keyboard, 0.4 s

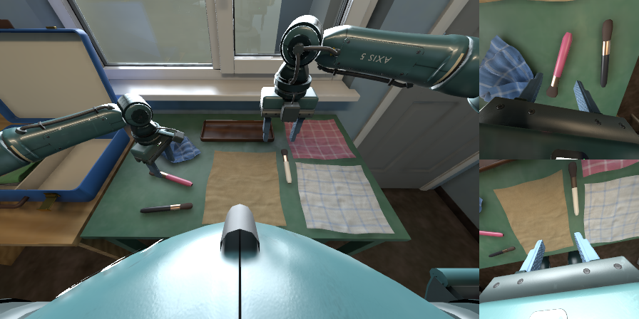R 103 298 332, 0 100 0, 100 0 -2, 59. L -245 439 345, 0 100 -1, -32 -1 -95, 62. Base. Head 0 50. Camera 1267, 0 76 65, 100 0 0

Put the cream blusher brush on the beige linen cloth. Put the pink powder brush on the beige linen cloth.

R> d32 f73 w28 e1 x17 L> f9 x12
